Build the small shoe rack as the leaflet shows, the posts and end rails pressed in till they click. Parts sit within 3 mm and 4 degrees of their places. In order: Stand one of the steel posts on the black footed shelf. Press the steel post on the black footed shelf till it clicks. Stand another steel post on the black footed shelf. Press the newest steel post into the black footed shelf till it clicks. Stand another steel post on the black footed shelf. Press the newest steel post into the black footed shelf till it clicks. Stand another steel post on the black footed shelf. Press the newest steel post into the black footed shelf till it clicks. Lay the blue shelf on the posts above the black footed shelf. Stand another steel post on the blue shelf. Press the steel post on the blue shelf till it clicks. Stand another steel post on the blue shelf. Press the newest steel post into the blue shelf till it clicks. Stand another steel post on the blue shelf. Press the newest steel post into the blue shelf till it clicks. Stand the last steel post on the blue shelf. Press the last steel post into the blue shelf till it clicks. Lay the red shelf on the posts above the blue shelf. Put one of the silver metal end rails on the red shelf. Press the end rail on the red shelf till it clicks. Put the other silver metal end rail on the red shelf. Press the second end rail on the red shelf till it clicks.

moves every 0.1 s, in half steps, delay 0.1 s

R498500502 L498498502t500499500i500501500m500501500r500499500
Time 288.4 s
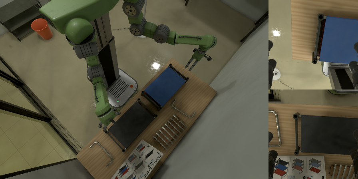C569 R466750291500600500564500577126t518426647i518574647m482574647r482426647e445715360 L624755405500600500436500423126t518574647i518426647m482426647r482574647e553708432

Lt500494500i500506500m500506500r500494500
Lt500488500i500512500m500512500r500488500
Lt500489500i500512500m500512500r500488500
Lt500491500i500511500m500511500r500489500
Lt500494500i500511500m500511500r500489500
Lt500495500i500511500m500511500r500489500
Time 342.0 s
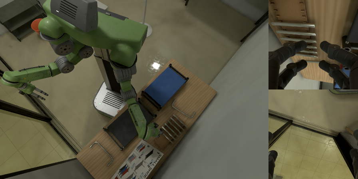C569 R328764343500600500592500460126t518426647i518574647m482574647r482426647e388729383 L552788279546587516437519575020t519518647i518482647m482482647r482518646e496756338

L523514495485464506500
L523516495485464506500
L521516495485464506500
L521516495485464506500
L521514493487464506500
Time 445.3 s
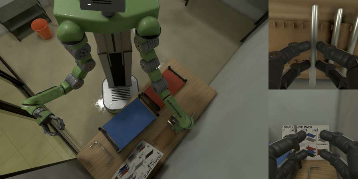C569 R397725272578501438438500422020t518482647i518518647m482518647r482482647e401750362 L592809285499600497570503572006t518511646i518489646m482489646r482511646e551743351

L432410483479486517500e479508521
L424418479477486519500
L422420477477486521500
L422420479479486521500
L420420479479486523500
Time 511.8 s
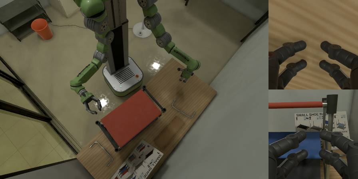C569 R443754308566500425425500434020t518482647i518518647m482518647r482482647e443759421 L622813396500600500538500593022t519519646i518481647m482481647r482519647e567744449

hold
L500498500
L500498498
hold
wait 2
B503499498
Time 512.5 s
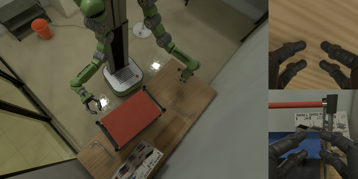C569 R443755308566500425425500434020t518482647i518518647m482518647r482482647e443759421 L622813395500600500538500593022t519519646i518481647m482481647r482519647e567744448

B510497493
B521494486
B533491478
B543489471
B549487467
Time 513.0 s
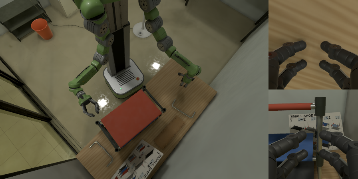C569 R439754301562500422422500438020t518482647i518518647m482518647r482482647e443759414 L622812379500600500542500591022t519519646i518481647m482481647r482519647e569744437

B552485465
L498500502 B552484465
B549485466
B544487469
B537490475
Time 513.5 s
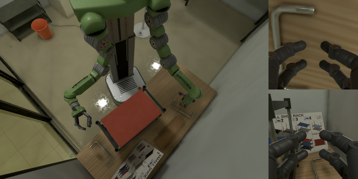C569 R427755281553501415415500447020t518482647i518518647m482518647r482482647e444759393 L618813338500600501552500585022t519519646i518481647m482481647r482519647e571744400

B527493482
B516496489
hold
hold
hold
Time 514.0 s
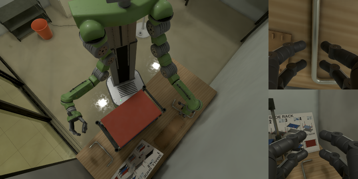C569 R420755272548501412412500452020t518482647i518518647m482518647r482482647e444759383 L613813318500600501557499582022t519519646i518481647m482481647r482519647e571744383

hold
hold
hold
hold
hold
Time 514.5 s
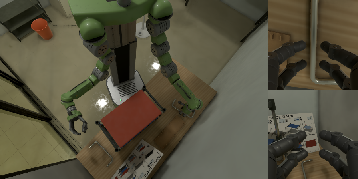C569 R420755272548501412412500452020t518482647i518518647m482518647r482482647e444759383 L613813318500600501557500582022t519519646i518481647m482481647r482519647e571744383

hold
L499492504
L499488504
hold
L500496502
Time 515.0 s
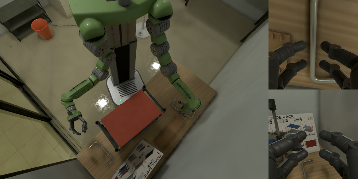C569 R420754273548500412412500452020t518482647i518518647m482518647r482482647e444759383 L613811319500600500557500582022t519519646i518481647m482481647r482519647e571744383

hold
hold
L500518502
L500534502
L500538502498498500500
L500532500
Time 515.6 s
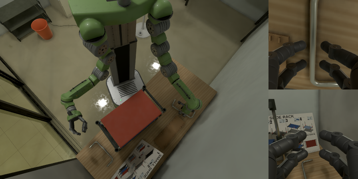C569 R420754273548500412412500452020t518482647i518518647m482518647r482482647e444759383 L613815319500600501557500582022t519519646i518481647m482481647r482519647e571744383

L500528502
L498524502
L500514502
Lm500499500
Lt500496500i500504500m500505500r500495500
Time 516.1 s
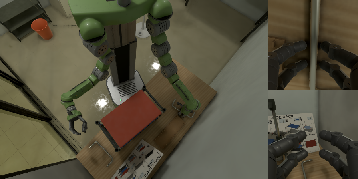C569 R420754273548500412412500452020t518482647i518518647m482518647r482482647e444759383 L613821318500600499556500583021t519519646i518481646m482482647r482519646e571744382

hold
Lt500496500
Lt500496500i500504500m500505500r500495500
Lt500496500i500504500m500505500
Lt500496500i500504500m500505500r500495500
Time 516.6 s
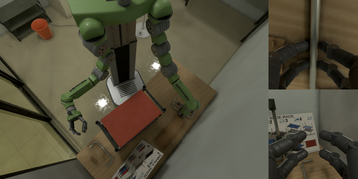C569 R420755273548500412412500452020t518482647i518518647m482518647r482482647e444759383 L614821318500600499556500583015t519516646i518484646m482486646r482515646e572744382

Lt500496500i500504500m500501500r500501500
L497512506t499500500i500501500r500499500
Lt500493497i500511496m500512495r500488495
Lt500485493i500521490m500523489r500477489
Lt500480490i500528485m500529484r500470484
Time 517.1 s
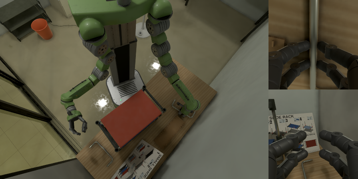C569 R420755273548500412412500452020t518482647i518518647m482518647r482482647e444759383 L614821318500600499556500583008t518513646i518488646m482489646r482513646e572744382

Lr500472485
R499504504t500501500i500499500m500499500r500501500 L497500506
R499514508 L497482506i500526486
R499518510 L497460504
L500438502
L498440502
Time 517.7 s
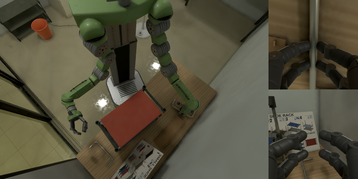C569 R420757274548501412412500452018t518483647i518517647m482517646r482483647e444759383 L613817319500600500556500583006t519511646i518489646m482489646r482512646e571745383

L500452502
L500470502
hold
hold
hold
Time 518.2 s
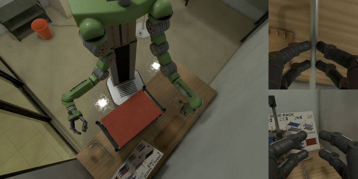C569 R419757274548500412412500452018t518483647i518517646m482517646r482483647e444759383 L613807319500600499556500583006t519511646i518489646m482489646r482512646e570743384

R499498504 L500498502
hold
hold
R497500504
hold
hold
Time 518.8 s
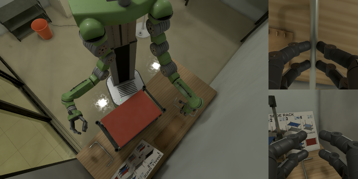C569 R419757274548500412412500452018t518483647i518517646m482517646r482483647e444759383 L613807319500600500556500583006t519511646i518489646m482489646r482512646e571743383

hold
R500494502 L500494502
R500484502e500486500 L500484502e501486496
R500470502e502470500 L500470502e503470496
R500458502e500460500 L500456502500500500500e503458496
R500448502e500458500 L500446502e500456498
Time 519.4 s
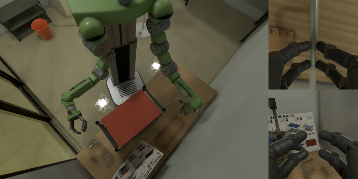C569 R419755274548500412412500452018t518483647i518517646m482517646r482483647e444756383 L613805319500600500556500583006t519511646i518489646m482489646r482512646e571741383

R500450502e500458500 L500450502e500458498
R500456502e502458500 L500456502e500458498
R500460502e502460500 L500460502e500458498
R500458502e500460500 L500458502e500456498
R500458502e500460500 L500458502e500458498
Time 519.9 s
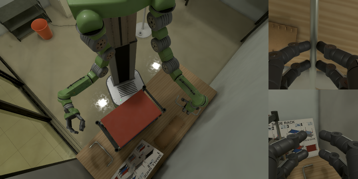C569 R419743274548501412412500452018t518483647i518517646m482517646r482483647e444745383 L613793319500600500556500583006t519511646i518489646m482489646r482512646e571730383

R500458502e500460500 L500460502e500460498
R499460504e502460500 L500460502e500460498
R500460502e502460500 L500460502e500458498
R500460502e500460500 L500460502e500458498
R500466502e500460500 L500466502e500460498
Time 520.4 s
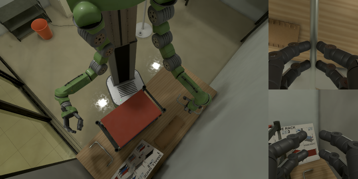C569 R419733274548500412412500452018t518483647i518517646m482517646r482483647e444735383 L613782319500600500556500583006t519511646i518489646m482489646r482512646e571719383

R500480502e502470500 L500478502e500470498
hold
R500498502
hold
hold
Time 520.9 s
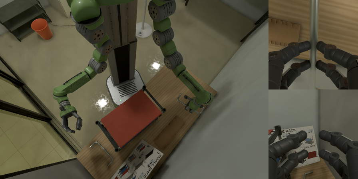C569 R419727274548500412412500452018t518483647i518517646m482517646r482483647e444729383 L613777319500600500556500583006t519511646i518489646m482489646r482512646e571713383

hold
L482474502495504503500
L460448498493508509500
L442426498488510513500
L432416497486510516500
